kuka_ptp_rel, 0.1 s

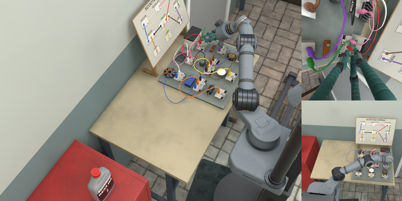R joints 31 35 67 51 36 63 -83, 611 -536 75, 71 0 -71, 35 86 36, 19. Torso joints 770. Base. Camera 2 911 1653, 34 -46 -82, -85 -52 -6

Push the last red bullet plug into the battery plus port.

PTP_REL {A1 -0.48, A2 0.68, A3 -4.04, A4 2.14, A5 -2.23, A6 2.08, A7 1.10}
GRIP(23.9)
